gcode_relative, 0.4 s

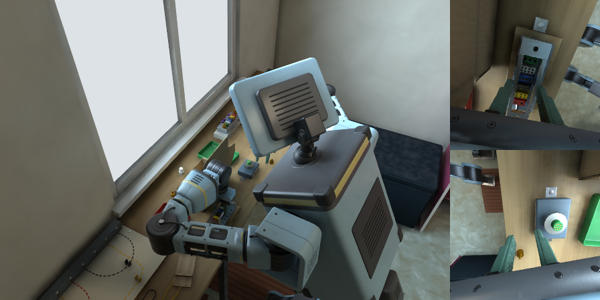R 392 -241 873, 1 1 -100, 95 30 1, 33. L 398 77 852, -1 1 -100, -99 -11 1, 40. Base. Camera -113 770 1941, 43 -61 -67, -82 -57 -1

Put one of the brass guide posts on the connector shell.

T1 G91 G1 X-2.4 Y-77.9 Z-20.4 A0.2 B0.4 C3.1 S32.8
T2 G91 G1 X0.6 Y-0.8 Z-3.2 A0.0 B0.0 C0.0 S30.5
